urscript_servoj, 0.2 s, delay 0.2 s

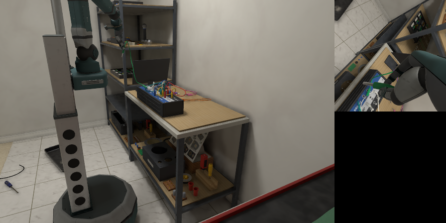R joints -46 -11 127 38 -46, 332 263 1209, 29 -32 -90, 11 95 -30, 2, tips 17 34 124, 16 57 125, 7 45 62. Torso joints 733. Base. Camera -73 -1338 1339, 40 85 -35, 91 -42 0
servoj([-0.8059, -0.1913, 2.2158, 0.6660, -0.8040])
rq_move(250)
set_thumb([0.017, 0.034, 0.124])
set_index([0.016, 0.057, 0.125])
set_middle([0.007, 0.045, 0.062])
set_torso([0.733])
set_base([0.000, 0.000, 0.0000])

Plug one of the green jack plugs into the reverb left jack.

servoj([-0.8389, -0.2140, 1.9325, 1.1091, -0.8026])
rq_move(255)
set_thumb([0.019, 0.056, 0.115])
set_index([0.020, 0.036, 0.116])
set_base([0.000, 0.000, 0.0001])
